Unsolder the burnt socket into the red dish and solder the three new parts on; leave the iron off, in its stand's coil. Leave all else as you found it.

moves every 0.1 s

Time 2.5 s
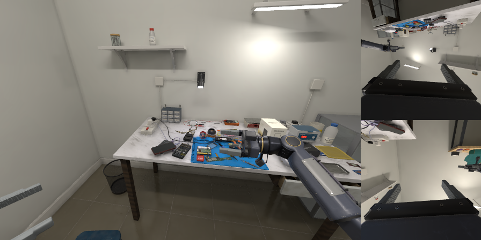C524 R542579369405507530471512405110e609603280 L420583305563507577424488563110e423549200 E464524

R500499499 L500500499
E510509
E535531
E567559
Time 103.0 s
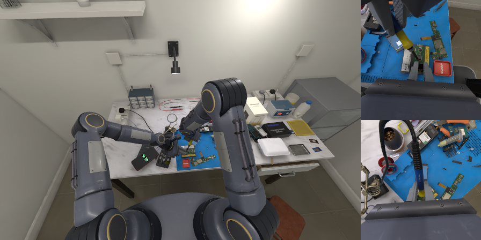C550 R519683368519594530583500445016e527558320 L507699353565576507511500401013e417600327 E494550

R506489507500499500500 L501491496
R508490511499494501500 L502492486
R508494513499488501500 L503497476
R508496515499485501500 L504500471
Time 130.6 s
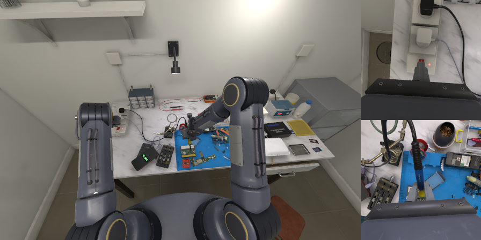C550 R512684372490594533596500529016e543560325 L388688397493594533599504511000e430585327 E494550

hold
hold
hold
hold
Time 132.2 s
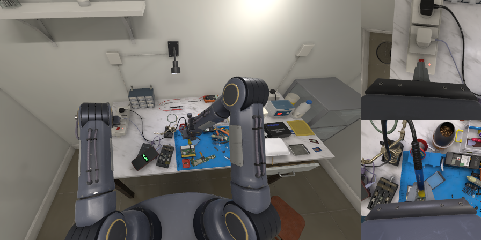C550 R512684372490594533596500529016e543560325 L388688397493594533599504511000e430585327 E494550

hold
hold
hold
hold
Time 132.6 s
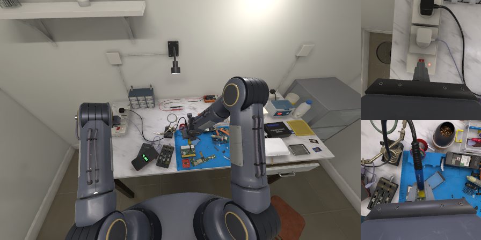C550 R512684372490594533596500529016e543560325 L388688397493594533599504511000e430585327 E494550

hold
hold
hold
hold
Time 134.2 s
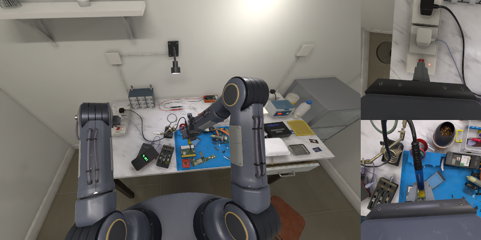C550 R512684372490594533596500529016e543560325 L388688397493594533599504511000e430585327 E494550

hold
hold
hold
hold
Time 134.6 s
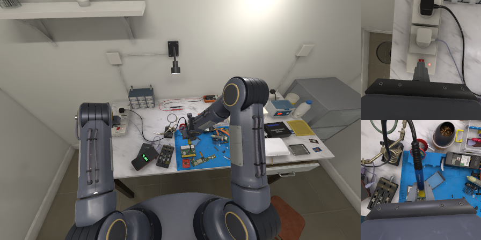C550 R512684372490594533596500529016e543560325 L388688397493594533599504511000e430585327 E494550

hold
hold
hold
hold
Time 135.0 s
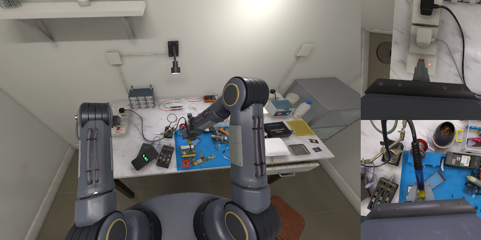C550 R512684372490594533596500529016e543560325 L388688397493594533599504511000e430585327 E494550

hold
hold
hold
hold
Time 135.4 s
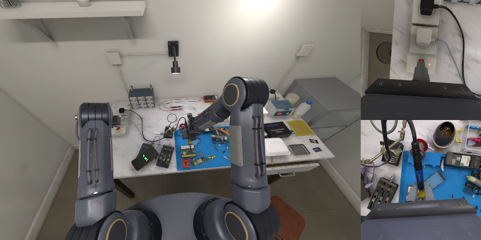C550 R512684372490594533596500529016e543560325 L388688397493594533599504511000e430585327 E494550

hold
hold
R499497502
R499494504
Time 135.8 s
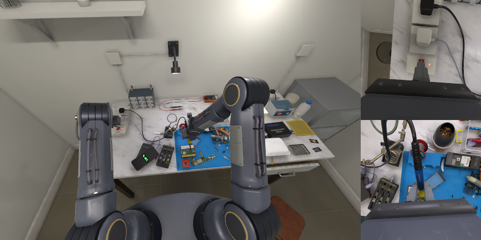C550 R512684372490594533596500529016e544560325 L388688397493594533599504511000e430585327 E494550

R500492506501503500500
R502492505501508500500
R505495503500513500500
R508497501500516500500
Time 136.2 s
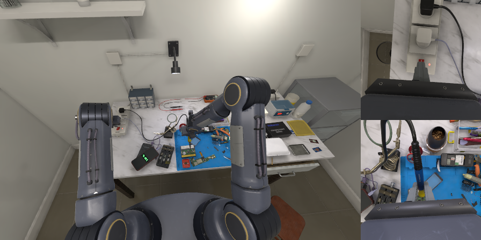C550 R513681375494594535599500515016e543559324 L388688397493594533599504511000e430585327 E494550

R509499499500518500500
R509499498501518500500
R506502496501513500500
R504504494500508500500
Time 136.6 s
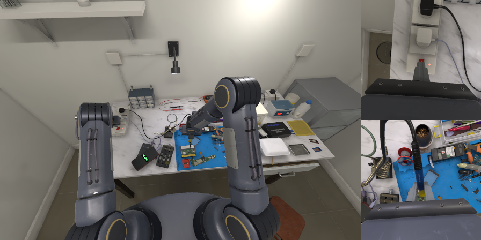C550 R516682374502593536600500493016e536558322 L388688397493594533599504511000e430585327 E494550

R502505494500504500500
R501504495
R501502496
R501500498500500500500
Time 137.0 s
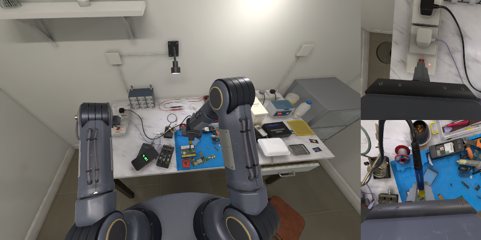C550 R517683372503593535600500491016e533558322 L388688397493594533599504511000e430585327 E494550

hold
R500499499
hold
hold
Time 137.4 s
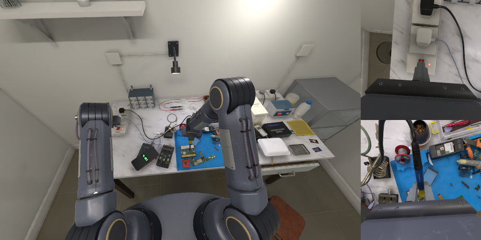C550 R516683372503594535600500490016e533558322 L388688397493594533599504511000e430585327 E494550

hold
hold
R501500499
R500501499
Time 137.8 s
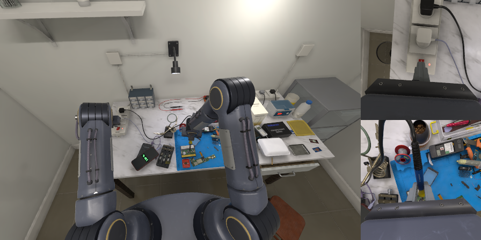C550 R516684372503594535600500490016e533558322 L388688397493594533599504511000e430585327 E494550

R500501499
R501501500
R501501500
hold
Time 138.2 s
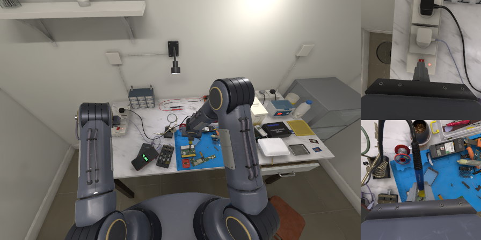C550 R516684372503594535600500491016e533559322 L388688397493594533599504511000e430585327 E494550

R500499499
hold
hold
hold
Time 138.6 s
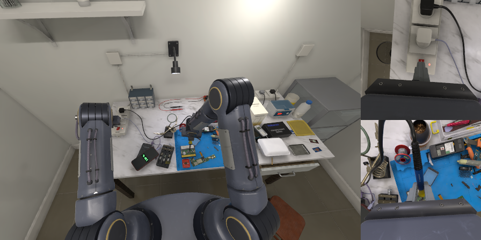C550 R516684372503594535600500490016e533558322 L388688397493594533599504511000e430585327 E494550

hold
hold
hold
R501500499
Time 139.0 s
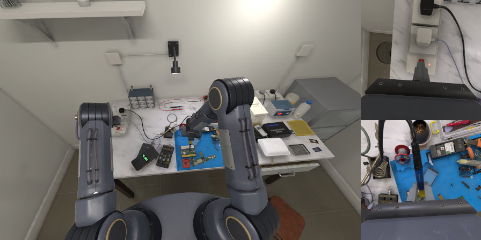C550 R516684372503594535600500491016e532558322 L388688397493594533599504511000e430585327 E494550

hold
hold
hold
hold
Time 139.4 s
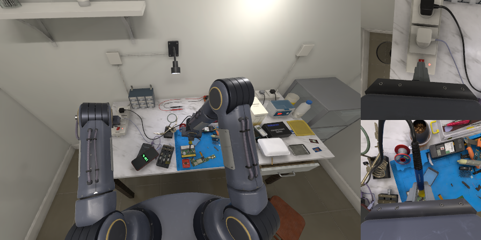C550 R516684372503594535600500490016e533558322 L388688397493594533599504511000e430585327 E494550

hold
hold
hold
hold
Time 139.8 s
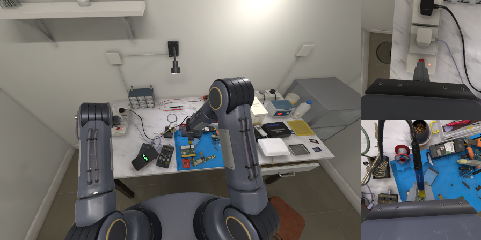C550 R516684372503594535600500490016e533558322 L388688397493594533599504511000e430585327 E494550

hold
hold
hold
hold
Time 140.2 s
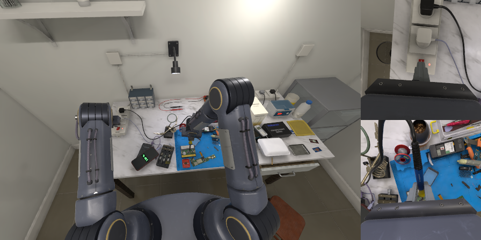C550 R516684372503594535600500490016e533558322 L388688397493594533599504511000e430585327 E494550

hold
hold
hold
hold
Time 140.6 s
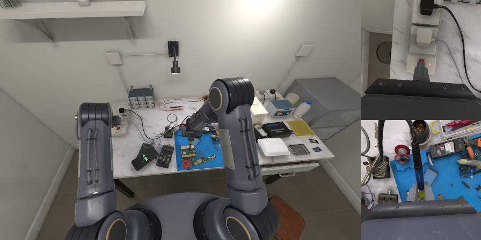C550 R516684372503594535600500490016e533558322 L388688397493594533599504511000e430585327 E494550

hold
hold
hold
hold
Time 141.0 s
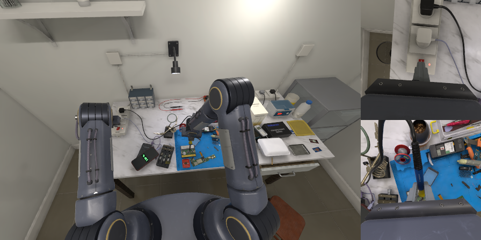C550 R516684372503594535600500490016e533558322 L388688397493594533599504511000e430585327 E494550

hold
hold
hold
hold
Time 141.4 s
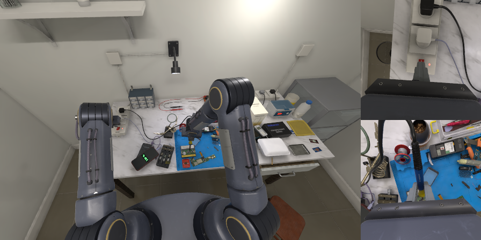C550 R516684372503594535600500490016e533558322 L388688397493594533599504511000e430585327 E494550

hold
hold
hold
hold
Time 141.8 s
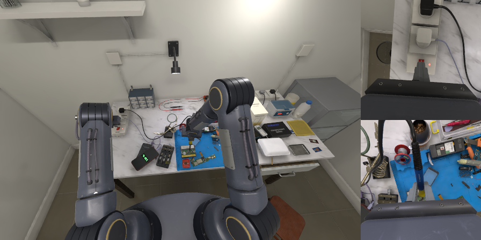C550 R516684372503594535600500490016e533558322 L388688397493594533599504511000e430585327 E494550

hold
hold
hold
hold
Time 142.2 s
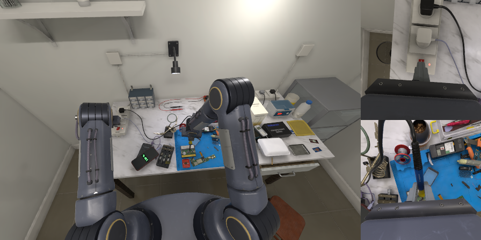C550 R516684372503594535600500490016e533558322 L388688397493594533599504511000e430585327 E494550

hold
hold
hold
hold
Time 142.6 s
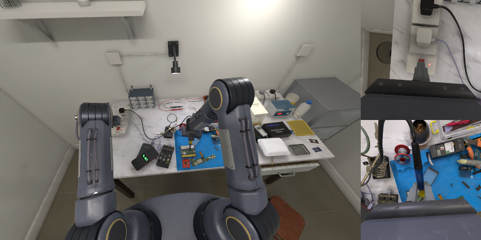C550 R516684372503594535600500490016e533558322 L388688397493594533599504511000e430585327 E494550

hold
hold
hold
hold
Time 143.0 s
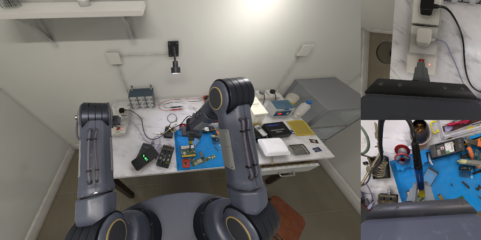C550 R516684372503594535600500490016e533558322 L388688397493594533599504511000e430585327 E494550

hold
hold
hold
hold
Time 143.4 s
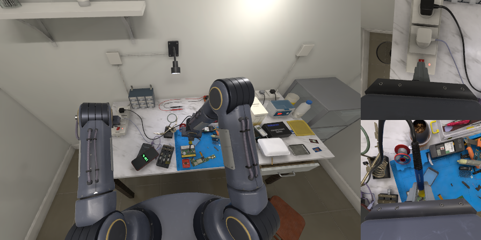C550 R516684372503594535600500490016e533558322 L388688397493594533599504511000e430585327 E494550

hold
R501497502
R500494504
R497492505500497500500
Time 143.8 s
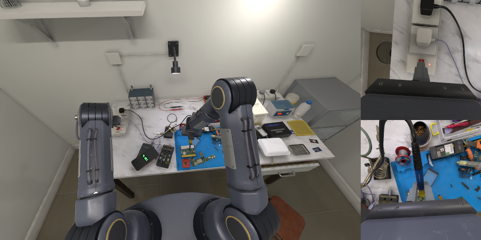C550 R516683373503594535600500491016e534558322 L388688397493594533599504511000e430585327 E494550

R493492504500493500500
R488495501500487500500
R483498497500483500500
R480499496500482500500
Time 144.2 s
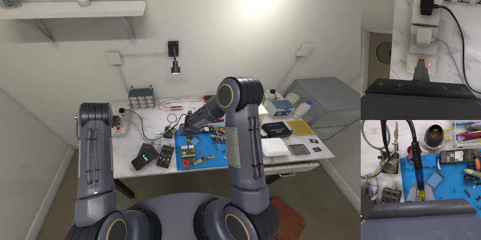C550 R510681374496594535599500512016e538558323 L388688397493594533599504511000e430585327 E494550

R481499495500483500500
R487502494500487501500
R493504492500491501500
R498505493
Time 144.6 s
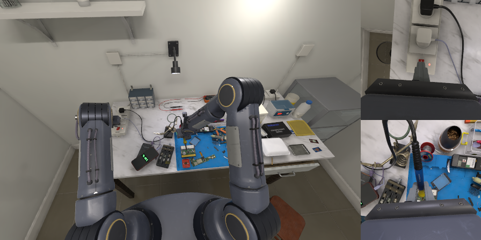C550 R505682372490594533596500528016e540559324 L388688397493594533599504511000e430585327 E494550

R500504495
R501502497
R501500498
hold
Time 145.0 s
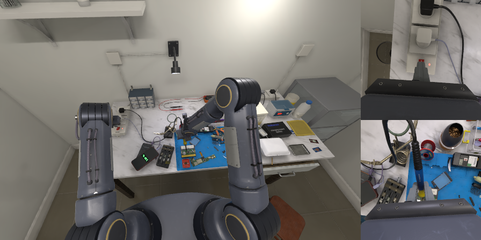C550 R505683371490594533596501528016e538560324 L388688397493594533599504511000e430585327 E494550

hold
hold
R501500499
R501501499
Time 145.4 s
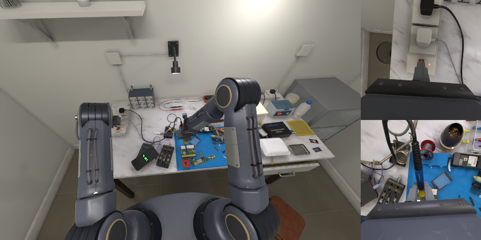C550 R505684371490594533596500528016e538560324 L388688397493594533599504511000e430585327 E494550

R501501499
R501501499
hold
R500501500
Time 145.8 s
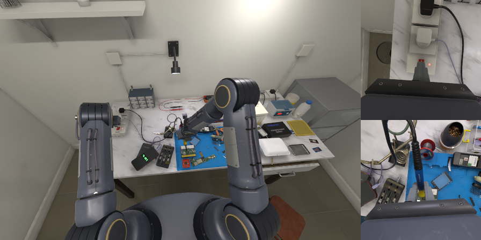C550 R505684371490594533596500528016e537560324 L388688397493594533599504511000e430585327 E494550

R501499499
R501499499
hold
hold
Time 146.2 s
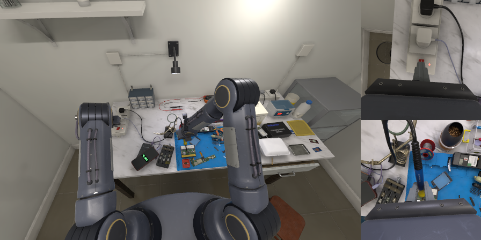C550 R505684371490594533596500528016e537560324 L388688397493594533599504511000e430585327 E494550

hold
hold
hold
hold
